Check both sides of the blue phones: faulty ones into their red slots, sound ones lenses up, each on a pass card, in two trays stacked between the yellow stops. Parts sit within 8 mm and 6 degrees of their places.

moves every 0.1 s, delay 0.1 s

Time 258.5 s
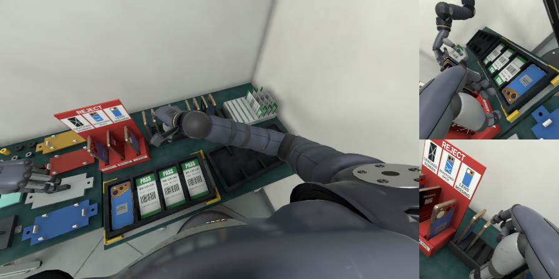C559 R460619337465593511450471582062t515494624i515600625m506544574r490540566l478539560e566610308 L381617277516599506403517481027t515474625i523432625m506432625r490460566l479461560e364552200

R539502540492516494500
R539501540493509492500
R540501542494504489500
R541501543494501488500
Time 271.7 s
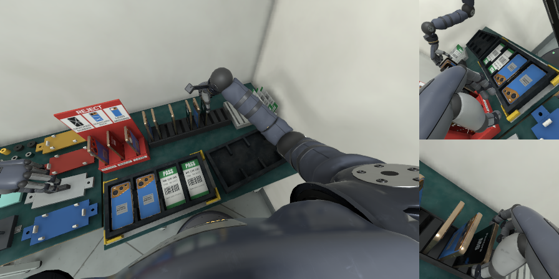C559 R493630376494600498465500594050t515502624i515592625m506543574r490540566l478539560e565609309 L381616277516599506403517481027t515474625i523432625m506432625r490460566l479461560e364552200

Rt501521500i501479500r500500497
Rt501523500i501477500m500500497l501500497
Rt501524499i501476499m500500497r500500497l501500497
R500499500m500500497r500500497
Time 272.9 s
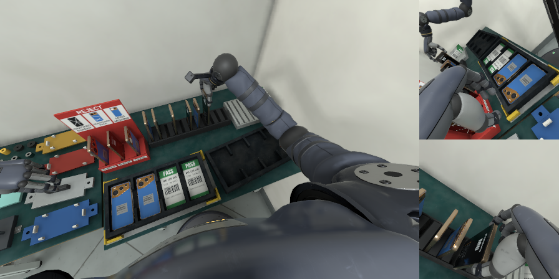C559 R496616370494600498465500594048t515504625i515590626m506544564r490541557l478541552e569606311 L381617277516599506403517481027t515474625i523432625m506432625r490460566l479461560e364552200

R511498454500495500500
R505501452500490500500
R492503456501483499500t500523499r499501499l500501499
R479502462501476498500
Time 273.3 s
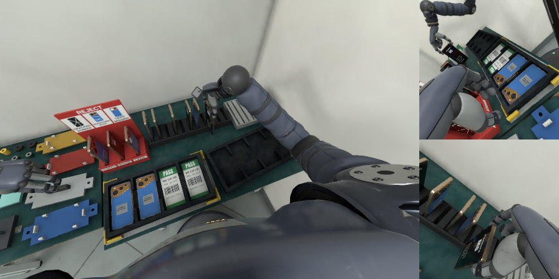C559 R497616351495600499452498588049t515504625i515590626m506545563r490542557l478542551e576610305 L380616277516599506403517481027t515474625i523432625m506432625r490460566l479461560e364552200

R472501467501471498500
R469501469502469499500
R468501469502469500500
R469500469502469500500
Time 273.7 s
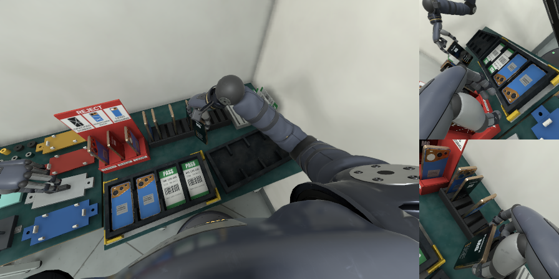C559 R487616339497600500422498563049t514504625i515590626m506545563r489542556l478542551e574609306 L381617277516599506403517481027t515474625i523432625m506432625r490460566l479461560e364552200

R469500470502469499500
R469500470502469499500
R469500471501470499500
R471500471501472499500
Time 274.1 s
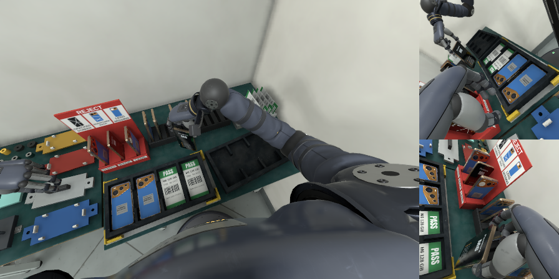C559 R472617324499600502401498516049t514504625i515590626m506545563r489542556l478542551e565608311 L381617277516599506403517481027t515474625i523432625m506432625r490460566l479461560e364552200

R471501471502471500500
R470502470502471500500
R472504472501475500500
R476505476501480499500
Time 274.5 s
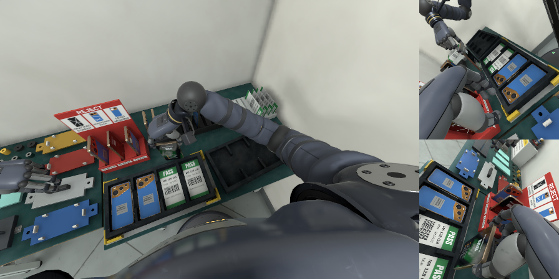C559 R459618312498600504403499476049t514504625i515590626m506545563r489542556l478542551e553606314 L381617277516599506403517481027t515474625i523432625m506432625r490460566l479461560e364552200

R483504483501488500500
R490502490501494500500
hold
R500499499
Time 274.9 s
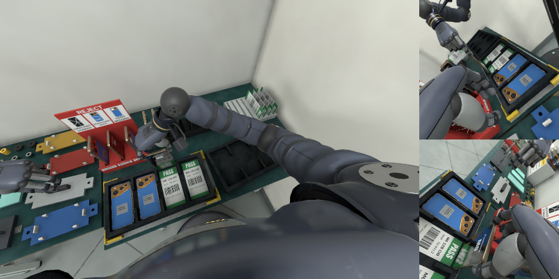C559 R454619307499600505407501464049t514504625i515590626m506545563r489542556l478542551e547606314 L381617277516599506403517481027t515474625i523432625m506432625r490460566l479461560e364552200

hold
hold
R499503502497500501500
R499506503494500501500
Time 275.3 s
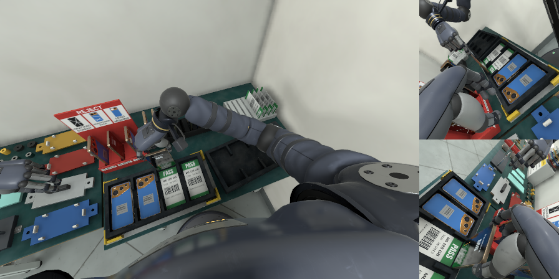C559 R454620307498600504407499464049t514504625i515590626m506545563r489542556l478542551e547606314 L381617277516599506403517481027t515474625i523432625m506432625r490460566l479461560e364552200

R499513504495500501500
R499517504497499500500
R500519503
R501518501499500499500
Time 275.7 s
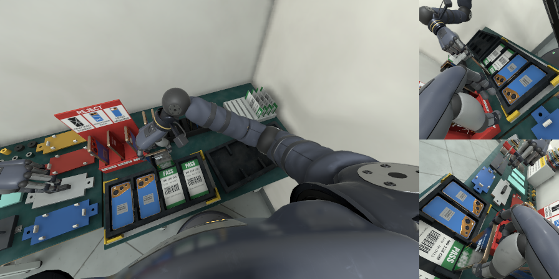C559 R453623308497600499407497463049t515504624i515591625m506545563r489542556l478542551e547607313 L380616277516599507403517481027t515474625i523432625m506432625r490460566l479461560e364552201

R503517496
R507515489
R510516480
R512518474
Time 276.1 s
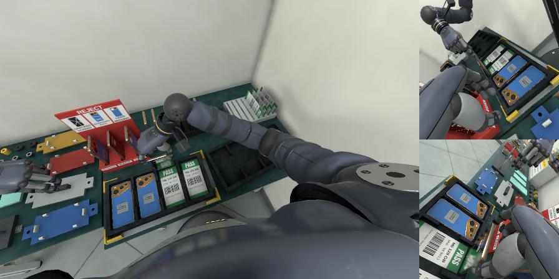C559 R455625302497600498407496463049t516504624i515590625m506545563r489542556l478542551e550610311 L380617277516599507403517481027t515474625i523432625m506432625r490460566l479461560e364552201

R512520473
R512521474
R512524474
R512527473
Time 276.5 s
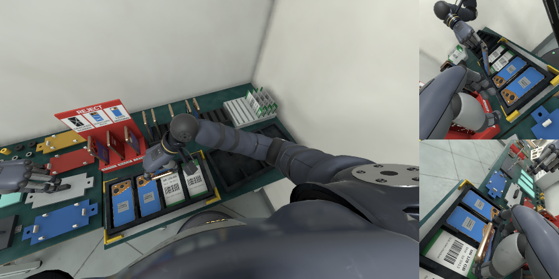C559 R460632290498600498407497463049t515503624i515590626m506545563r489542556l478542551e556615304 L381617277516599506403517481027t515474625i523432625m506432625r490460566l479461560e364552200

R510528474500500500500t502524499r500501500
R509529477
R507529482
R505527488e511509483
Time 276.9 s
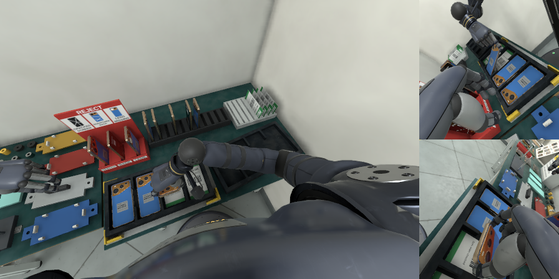C559 R464644280498600499407497463049t514503624i515590625m506545563r490543556l478542551e562620296 L381616277516599506403517481027t515474625i523432625m506432625r490460566l479461560e364552200

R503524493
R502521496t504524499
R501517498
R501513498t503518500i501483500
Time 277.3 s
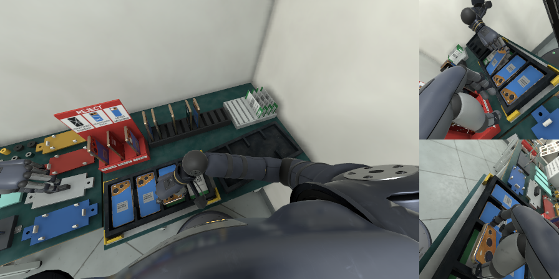C559 R465653278498600499407497463049t515503625i515590626m506545563r490543556l478542551e565622292 L381616277516599506403517481027t515474625i523432625m506432625r490460566l479461560e364552200

Rt500506500i500494500
Rt499499500i500501500
Rt499498500i500502500
Rt499497500i500503500
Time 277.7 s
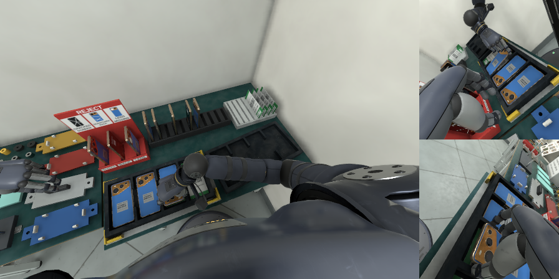C559 R465655278498600499407497463052t515501624i515592625m506545563r490543556l478542551e566622291 L381616277516599506403517481027t515474625i523432625m506432625r490460566l479461560e364552200

Rt500496500i500504500
Rm500499505r500498503l501498503
Rm500498507r501497504l501497505
Rt500499500i500501500m500498508r500499505l501497505
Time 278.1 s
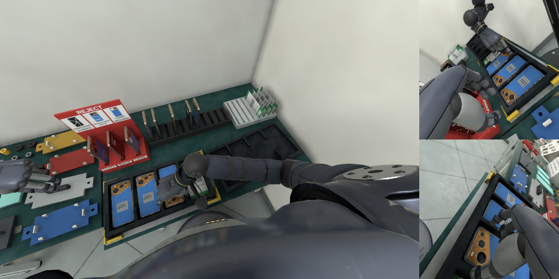C559 R465655278498600498407497464058t515497624i515596625m506543567r490541558l478540553e566622291 L381616277516599506403517481027t515474625i523432625m506432625r490460566l479461560e364552200

R500499500m500500506r500499503l500499505
R500496500m500501505
R500492502500501500500t500497500i500503500r500500502l500500503
R502484508500504500500r500500502
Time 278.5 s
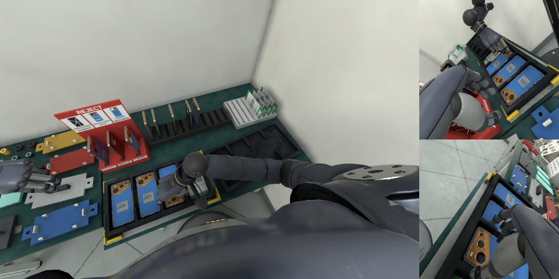C559 R465653278498600498407497464059t515496624i515598625m506543574r490540562l478539558e565622291 L381616277516599506403517481027t515474625i523432625m506432625r490460566l479461560e364552200

R503476515500508500500r500500502
R506472527499514500500r500500502l501500501
R509472538499520500500r500500502
R511472548499525500500r500500502
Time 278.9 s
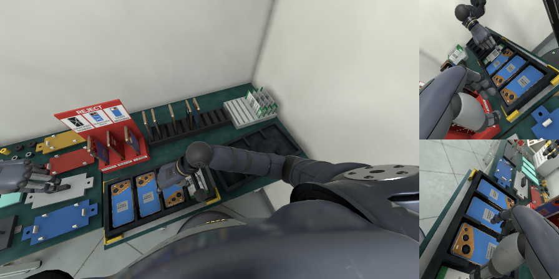C559 R467642289497600498401497483063t515494624i515600625m506544574r490540565l479539560e567620294 L381616277516599506403517481027t515474625i523432625m506432625r490460566l479461560e364552200

R511471554499528500500
R512471556499530500500
R512471556499530500500
R512472556499530500500
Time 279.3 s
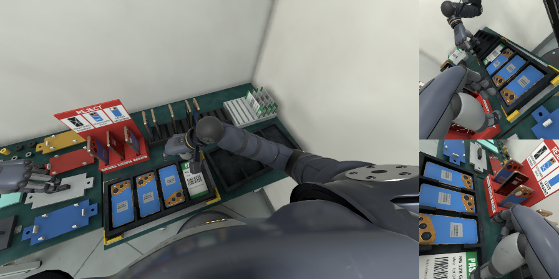C559 R472630313496600497403497526063t515494624i515600625m506544574r490540566l479539560e569617299 L381616277516599506403517481027t515474625i523432625m506432625r490460566l479461560e364552200

R512473556499530500500
R511477556499529500500
R511482556499528499500
R512491555499527499500
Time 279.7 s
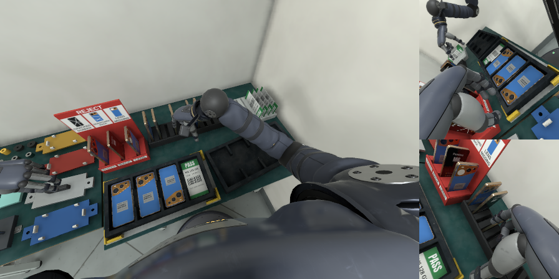C559 R477620337495600497423498564063t515494624i515600625m506544574r490540566l479539560e565613305 L381616277516599506403517481027t515474625i523432625m506432625r490460566l479461560e364552200

R512497554500526500500
R511501551500524500500
R510502549500522500500
R509503546500519500500
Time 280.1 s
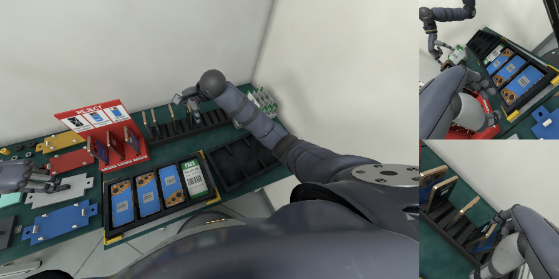C559 R482619359494600498451499587063t515494624i515600625m506544574r490540566l479539560e560610309 L381616277516599506403517481027t515474625i523432625m506432625r490460566l479461560e364552200

R508503541500515499500
R506502529500509499500
R504501516
R502500506
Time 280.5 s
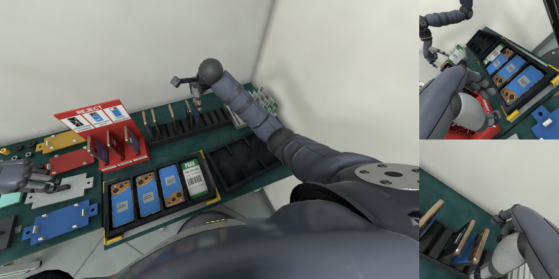C559 R484620372494600497465500594063t515494624i515600625m506544574r490540566l479539560e557608312 L381617277516599506403517481027t515474625i523432625m506432625r490460566l479461560e364552200

R501500502501500500500
R500500500
hold
R500501499
R500505500
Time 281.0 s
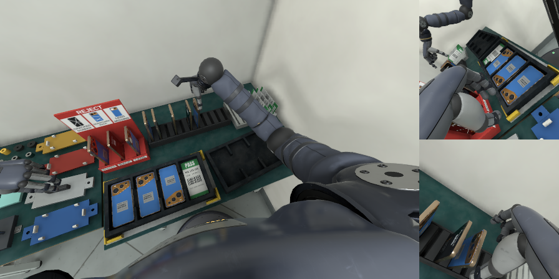C559 R484620373494600498465500594063t515494624i515600625m506544574r490540566l479539560e557608312 L381616277516599506403517481027t515474625i523432625m506432625r490460566l479461560e364552200

R500509500499500500500
R500516500
R499521500t500504500i500495500
R499519500t500505500
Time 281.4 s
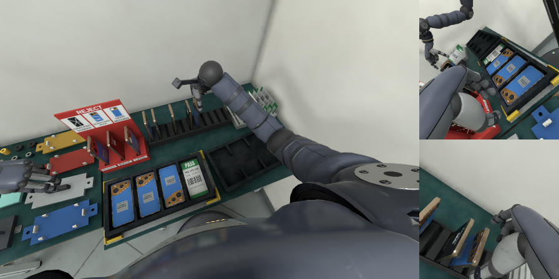C559 R484626373494600497465500594063t515494624i515600625m506544574r490540566l479539560e558610310 L381616277516599506403517481027t515474625i523432625m506432625r490460566l479461560e364552200

R499513499t500505500i500495500
R499507499t500505500i500495500
Rt500505500i500495500
Rt500505500i500495500
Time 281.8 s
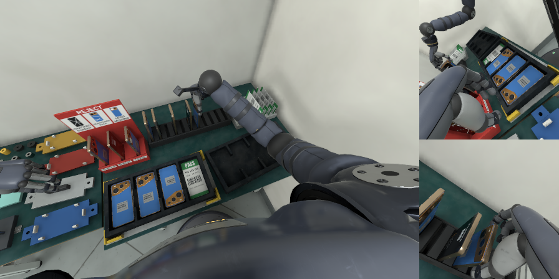C559 R484630373494600497465500594053t515500624i515592625m506544574r490540566l479539560e558611309 L381616277516599506403517481027t515474625i523432625m506432625r490460566l479461560e364552200

Rt500501500i500499500
Rt500509501i500491501m500500499r500500499l500500499
Rt501518500i501483500m500500497r500500497l500500497
Rt501523500i502477500l501500497
Rm500500497r500500497
R501499500t501523499i502477499m500500497r500500497l501501497
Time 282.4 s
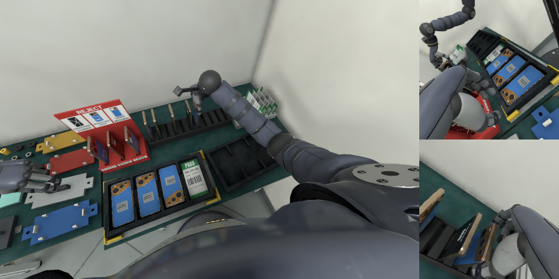C559 R484630373494600497465500594049t515503625i515590626m506544571r490540563l479539557e558611309 L381616277516599506403517481027t515474625i523432625m506432625r490460566l479461560e364552200

R501497500m500500497
R501492500m500500497r500500497
R501482501m500500497r500501497l500500498
R502474500
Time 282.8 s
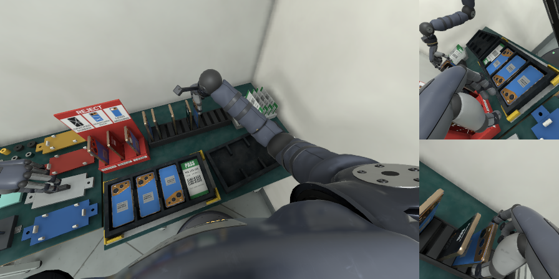C559 R484629373494600497465500594049t515503625i516590626m506544568r490540560l479540555e558610309 L381616277516599506403517481027t515474625i523432625m506432625r490460566l479461560e364552200

R504470494m500500497r500501498l500500498
R507472487
R511481474
R514491462500499500500i500478499m500501498r499501499l500501499
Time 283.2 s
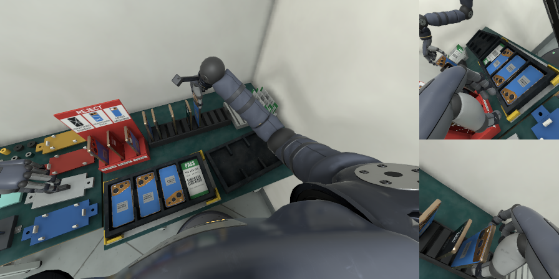C559 R486616369494600498465500594049t515503625i516590626m506544565r490541558l479540552e559608311 L381617277516599506403517481027t515474625i523432625m506432625r490460566l479461560e364552200

R515498453499495500500
R514501448499490500500
R509502449500483500500r500501499l500501499
R503502453500476500500
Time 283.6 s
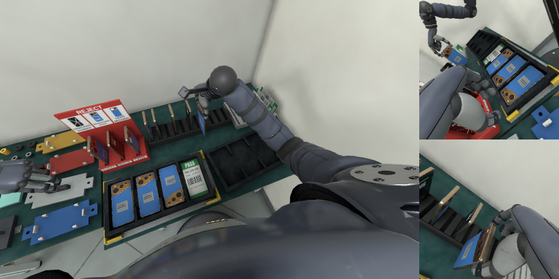C559 R492616349494600497456500590049t515503625i514589626m506545563r490542557l478541552e569613303 L381616277516599506403517481027t515474625i523432625m506432625r490460566l479461560e364552200

R498501455499471500500
R497501456499469500500
R496501457500468500500
R496501457500468500500
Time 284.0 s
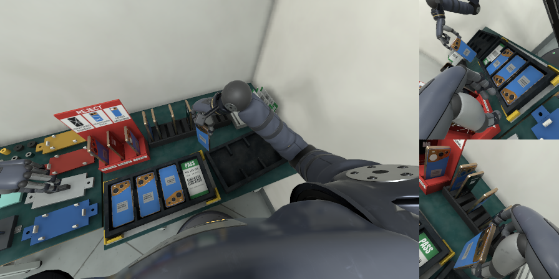C559 R492616330496600496423500564049t515503625i514589626m506545563r490543556l478542551e577613299 L381616277516599506403517481027t515474625i523432625m506432625r490460566l479461560e364552200

R496501456500468500500
R497501457500469500500
R497501458499470500500
R496501460499471500500
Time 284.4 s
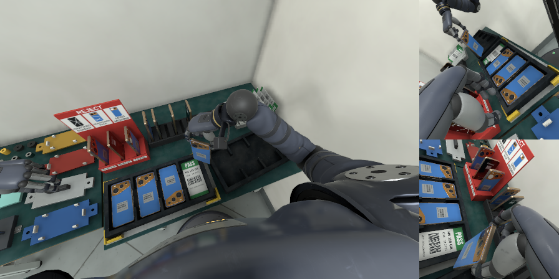C559 R491617311499600495403500523049t515503625i514589626m506545563r490543556l478542551e580612299 L381616277516599506403517481027t515474625i523432625m506432625r490460566l479461560e364552200

R496501459500470500500
R496502458500470500500
R497504460499474500500
R497505465499480500500
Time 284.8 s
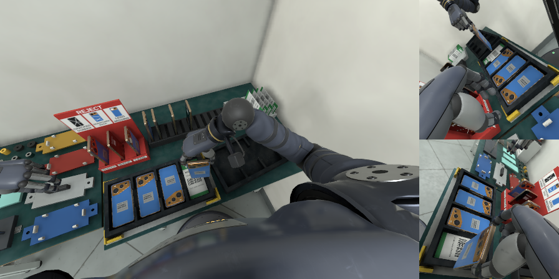C559 R489617294501600495402500480049t515503625i514589626m506545563r490543556l478542551e577613300 L381616277516599506403517481027t515474625i523432625m506432625r490460566l479461560e364552200

R498504476500488500500
R499502487500494500500
R500501494
Rt500523499
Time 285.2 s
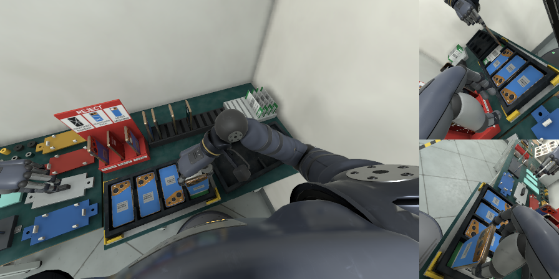C559 R489619285502600495407500464049t515503625i514589626m506545563r490543556l478542551e575614300 L381616277516599506403517481027t515474625i523432625m506432625r490460566l479461560e364552200

hold
hold
R499502501497499500500
R499506501495498501500
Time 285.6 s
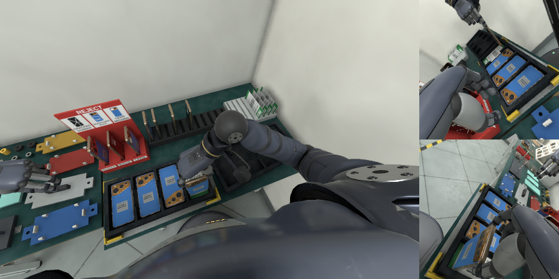C559 R489619284502600495407500464049t515503625i514590626m506545563r490543556l478542551e575614300 L381616277516599506403517481027t515474625i523432625m506432625r490460566l479461560e364552200

R500513500495498501500
R501517498497499500500e507506488
R501515498
R500510500
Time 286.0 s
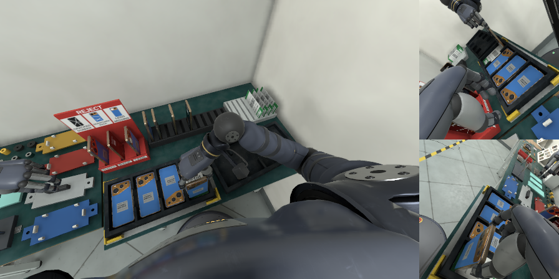C559 R489625284502599489408497462049t515503625i514590626m506545563r490543556l478542551e578616296 L381616277516599506403517481027t515474625i523432625m506432625r490460566l479461560e364552200

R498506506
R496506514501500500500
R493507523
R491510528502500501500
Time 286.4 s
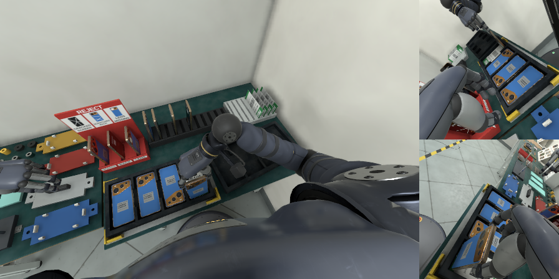C559 R487626288501599490408497462049t514503624i514590626m506545563r490543556l478542551e577615298 L381616277516599507403517481027t515474625i523432625m506432625r490460566l479461560e364552200

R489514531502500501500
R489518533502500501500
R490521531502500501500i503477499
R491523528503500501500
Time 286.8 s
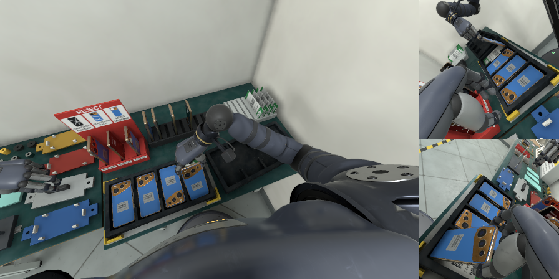C559 R482632301500600492408497462049t514503624i514590626m506545563r490543556l478542551e574614300 L381616277516599506403517481027t515474625i523432625m506432625r490460566l479461560e364552200

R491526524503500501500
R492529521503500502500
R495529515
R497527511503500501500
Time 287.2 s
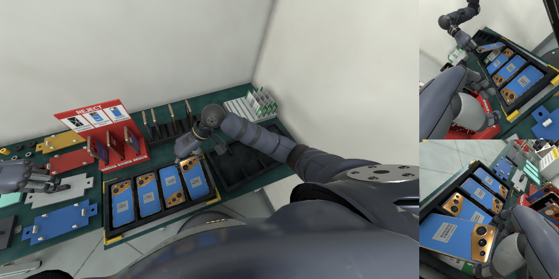C559 R478643311499600495408497462049t515503625i516590626m506545563r490543556l478542551e572615300 L381616277516599506403517481027t515474625i523432625m506432625r490460566l479461560e364552200

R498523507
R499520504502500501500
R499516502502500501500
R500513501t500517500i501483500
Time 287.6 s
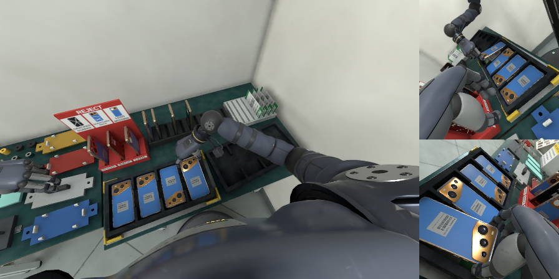C559 R477653314498600498408498462049t515503625i516590626m506545563r490543556l478542551e571617298 L381616277516599506403517481027t515474625i523432625m506432625r490460566l479461560e364552200

R500507501t500506500i500494500
R500502500t500499500i500501500
Rt500498500i500502500
Rt500497500i500503500
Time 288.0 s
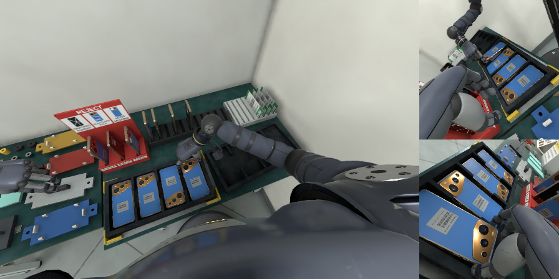C559 R477655314498600499408498462052t515501624i516592626m506545563r490543556l478542551e571617297 L381616277516599506403517481027t515474625i523432625m506432625r490460566l479461560e364552200

Rt500496500i500504500
Ri500503500m500500501
Rm500499505r500498503l500499501
Ri500501500m500500506r500498506l501498505
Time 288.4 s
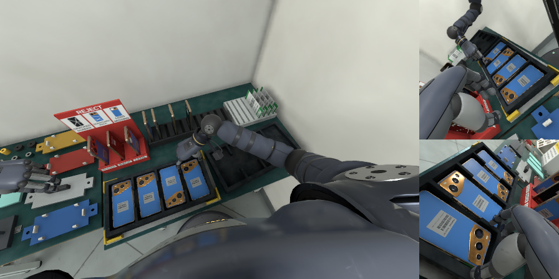C559 R477655314498600499408498462058t515497624i516596626m506544564r490542556l478542551e571617297 L381616277516599506403517481027t515474625i523432625m506432625r490460566l479461560e364552200

Rm500500506r500499505l500498504e498503495
Rm500500506r500500503l501499506e493510487
Rm500499505r500500502e488515480
Ri499500500r500500502l501500504e484517477
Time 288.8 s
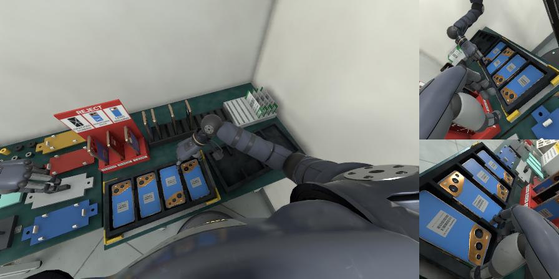C559 R477655314498600499408497462058t515497624i516597626m506544572r490541562l479539557e569621292 L381616277516599506403517481027t515474625i523432625m506432625r490460566l479461560e364552200

Rm500500502r500500502l500500502e482516475
Rr500500502e482513477
Rr500500502
hold
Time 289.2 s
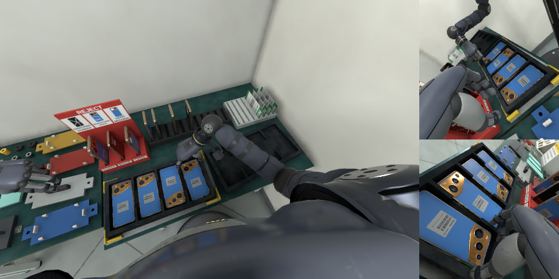C559 R477655314498600499408497462058t515497624i515597625m506544574r490541565l478539559e562626284 L381617277516599506403517481027t515474625i523432625m506432625r490460566l479461560e364552200

hold
R501496500r500499501 L506501501501500500500
R502492501500501500500t500504500i500496500 L513502502502500501500
R507487504500504500500t500512500i500489500 L528505504505499503500
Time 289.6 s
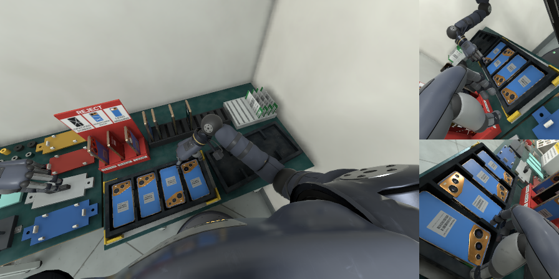C559 R477654314498600499407498462057t515498624i515596626m506544574r490540566l478539559e563626284 L383617278515599508403517482027t515474625i523432625m506432625r490460566l479461560e364551199

R516484508500507500500t500512500i500489500 L543509506508497504500
R530486516500513500500t499512500i500489500e520499493 L557511508509497505500
R543490524500520500500t499511500i500489500e529499487 L563512509510496506500
R551495529500524500500t500511500i500489500e535497484 L566513510510496505500
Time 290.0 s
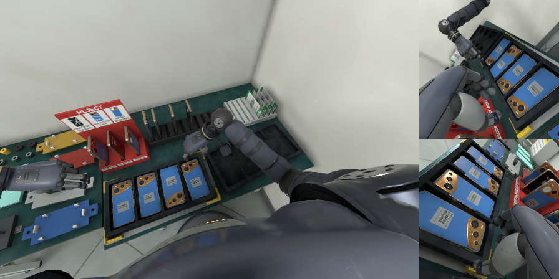C559 R489648321498600499402498480035t515512625i515581626m506544574r490540566l478539559e571625282 L404622282507598520403511479027t515474625i523432625m506432625r490460566l479461560e365550197

R554498531500525499500t500509500i500488500e535495483 L565513510509496504500
R551499529500524499500t500508500i500494500e530495483 L560512509507497503500
R546499526500522499500t500502500i500495500e524495485 L554511508506497503500e496518528
R545500525500522499500t500503500e521495486 L551510509505497502500
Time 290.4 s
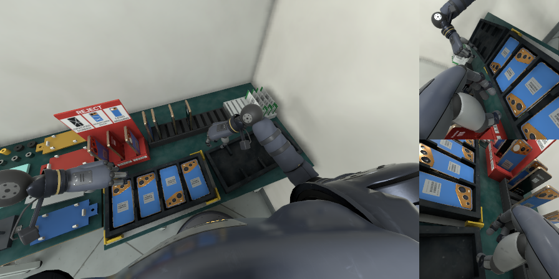C559 R511647333498600500401498516021t514522625i515571626m506544574r490540566l478539559e584623275 L430627286500595530403508475027t515474625i523432625m506432625r490460566l479461560e363557206

R547500527500523500500t501503499i501493499e519495486 L552509509504497501500
R551500529500524500500t500502500i500499500e516495487 L555511509502497501500
R554499530500525499500e514495490 L559512511501496501500e515553551
R555499531500526499500e511495492 L562512512500495501500
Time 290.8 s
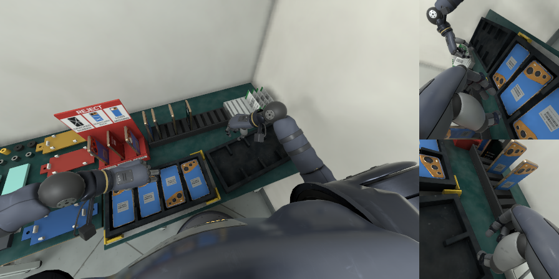C559 R532647346498600500413499549017t515524624i515569626m506544574r490540566l478539559e591621270 L453632290497594533404507472027t515474625i523432625m506432625r490460566l479461560e366573226

R555499532500527499500e508496495 L561512512498495500500
R556500532500526499500e505497498 L559511513497496499500
R553503530500525499500 L560512512495496499500
R548507527500523499500 L563512512493496499500
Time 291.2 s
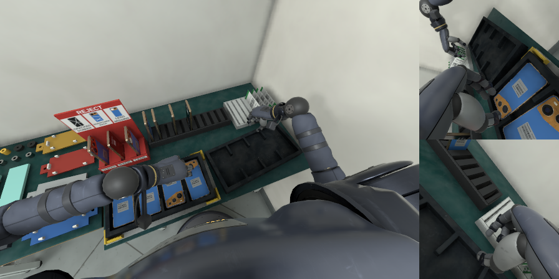C559 R556647359499600500438499579018t515524625i515569626m506544574r490540566l478539559e594619268 L479637295495596528407506465027t515474625i523432625m506432625r490460566l479461560e383596249

R539512522500517499500 L564512513491496498500
R530515517500511499500 L564512513490496497500
R519513511500506499500 L563512512489497497500
R510508506501503500500 L562512512489497497500
